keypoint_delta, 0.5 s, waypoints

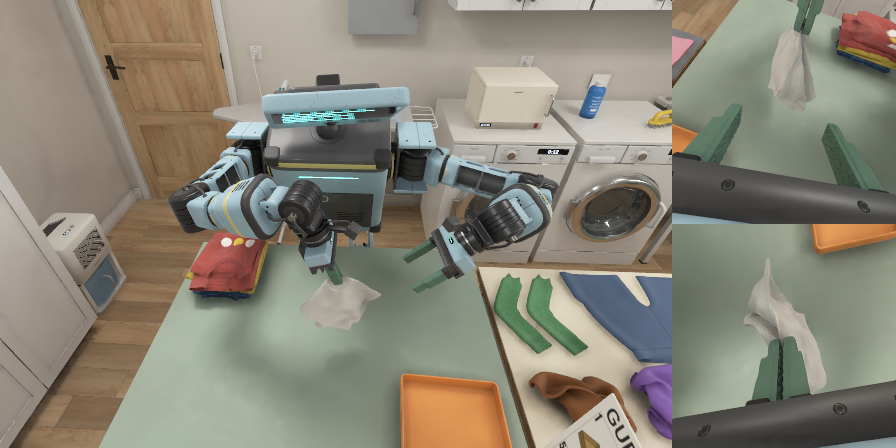R -5 615 583, 32 95 -3, -7 -1 -100, 2. L 164 605 588, -78 62 -6, -7 1 100, 80. Base. Camera 869, -1 62 78, 100 1 0

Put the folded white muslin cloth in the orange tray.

R499500499507497503491503497 L500501500500498500499499500 B500500500
